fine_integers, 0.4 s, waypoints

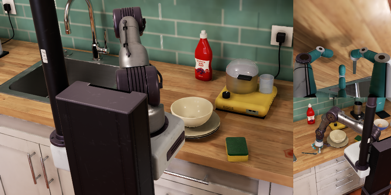R 433 244 26, 14 9 -99, -29 96 5, 40, tips 0 -27 111, 23 13 111, -23 13 111. Camera -749 -479 874, 76 43 -49, 46 -89 -7
43326,24400,2558,-4361,29553,1029,3979,0,-2681,11121,2280,1316,11101,-2308,1332,11112

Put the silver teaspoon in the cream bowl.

44264,29426,2438,-4570,29311,1359,3997,0,-2592,11052,2333,1289,11113,-2317,1380,11124
